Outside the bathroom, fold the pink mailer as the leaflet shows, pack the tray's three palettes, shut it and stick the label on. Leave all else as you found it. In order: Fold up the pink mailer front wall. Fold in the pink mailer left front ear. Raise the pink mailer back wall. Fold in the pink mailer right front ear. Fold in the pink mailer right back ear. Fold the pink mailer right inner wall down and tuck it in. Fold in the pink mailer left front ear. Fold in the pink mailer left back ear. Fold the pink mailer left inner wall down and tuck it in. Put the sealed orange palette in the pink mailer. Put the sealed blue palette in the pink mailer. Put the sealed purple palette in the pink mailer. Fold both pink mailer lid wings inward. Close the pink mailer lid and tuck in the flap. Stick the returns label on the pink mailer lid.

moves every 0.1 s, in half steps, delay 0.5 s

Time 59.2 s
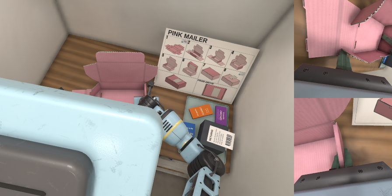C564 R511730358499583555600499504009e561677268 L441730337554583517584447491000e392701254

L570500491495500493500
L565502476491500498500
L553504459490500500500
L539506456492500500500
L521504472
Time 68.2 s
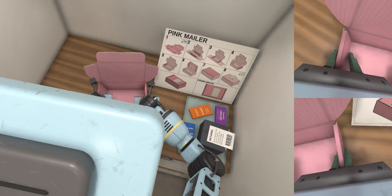C564 R512729358499583555600498504009e561678268 L457728358492584554600505506036e412691271

hold
hold
L504516501498498502508
L504530501498498500500
L506540501500500498500
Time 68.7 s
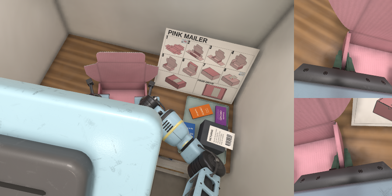C564 R512730358499583555600498505009e561678268 L455727359496581558600502504009e408693269

L506544499500500498508
L504540497498500498500
L504538497
hold
L504536499
hold
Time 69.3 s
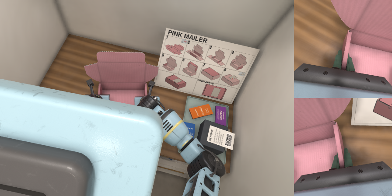C564 R512730358499584555600498504009e561678268 L455730359497582558600501504010e408693269

L504534501504500499514
L504534501504500499503
hold
L502532502506498501497
hold
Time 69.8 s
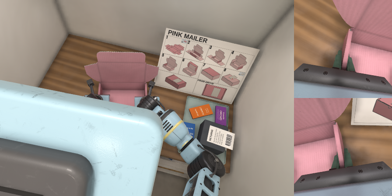C564 R512730358499584555600498504009e561678268 L455730359497583556600501504010e409692269

hold
L500532502507498503497
hold
L500532502507498503497
hold
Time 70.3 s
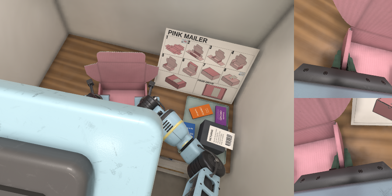C564 R512730358499584555600498504009e561678268 L456731359499584555600499503020e409692269

hold
R498500513508500500500 L496510501
R500486522509502502517 L494486501507500505512
R502462522507504503500 L494462501
R504440511e514476508 L496438503508500500500
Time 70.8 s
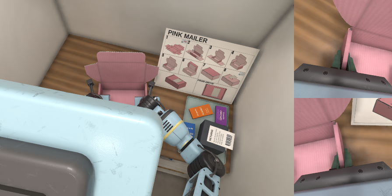C564 R512730358499584555600498504009e561678268 L456731359499584555600499503014e408693269

R502420500 L498418500
R504410497500502500540 L498410498502502500540
R523428494496512503540 L488432502502514498540
R546460487493524505532 L476464504504528497540
R560486485489532508500 L471482506506534497540
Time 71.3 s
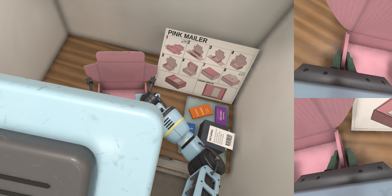C564 R512722361498582557600500503026e562676270 L455723359498582557600501503014e407693270

R564498484489534508500 L472480505507536495540
R566506482489534508500 L474480505505536495534
R566506482489536506500e520492488 L472480505505534495500
R564504484489536506500 L472480505507534495500
R566504483489536506500 L472480503507536495500
